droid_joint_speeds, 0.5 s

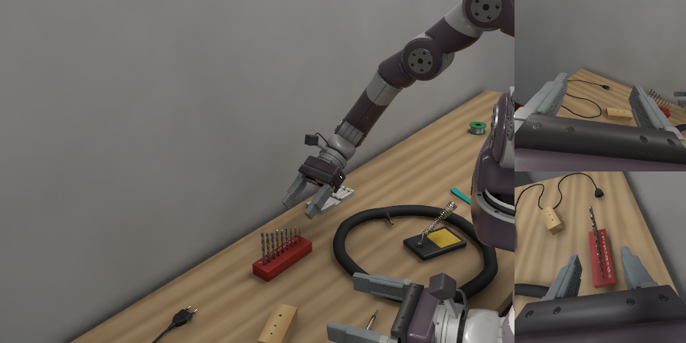R joints 4 60 63 25 -100 -57 -142, 538 -37 117, 23 81 -54, 96 -27 1, 60. L joints 102 63 32 120 -96 -81 149, 247 368 251, 100 5 -7, 5 -100 7, 94. Torso joints 911. Camera 13 945 796, 48 -75 -46, -86 -51 -7

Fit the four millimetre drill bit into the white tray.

[-0.13, 0.09, -0.06, -0.05, 0.07, 0.06, 0.03, 0.77, 0.00, 0.00, 0.00, 0.00, 0.00, 0.00, 0.00, 0.00, 0.000]
